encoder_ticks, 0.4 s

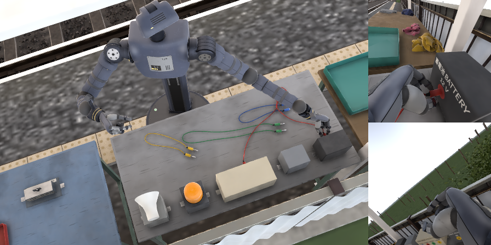R joints 36 38 -7 121 -89 53 -121, 498 -108 482, -11 99 -12, 97 13 20, 13, tips 15 27 125, 15 66 125, 6 44 74, -10 40 66, -22 39 60. L joints 1 42 44 55 9 -35 83, 373 864 48, 66 25 -71, 35 -94 0, 8, tips 15 -30 124, 16 -63 126, 7 -45 63, -10 -42 56, -22 -42 51. Torso joints 779. Base. Camera 1136 288 1930, -40 -9 -91, -4 100 -9
2454,2481,1972,3420,1034,2646,673,13,15,27,125,15,66,125,6,44,74,-10,40,66,-22,39,60,2063,2531,2550,2669,2148,1651,2988,8,15,-30,124,16,-63,126,7,-45,63,-10,-42,56,-22,-42,51,779,0,0,2048

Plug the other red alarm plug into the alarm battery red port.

2454,2480,1972,3420,1034,2646,673,13,15,27,125,15,66,125,6,44,74,-10,40,67,-21,39,60,2017,2511,2577,2716,2161,1641,2985,12,15,-28,124,15,-66,126,7,-44,71,-10,-41,62,-21,-39,57,779,0,0,2049
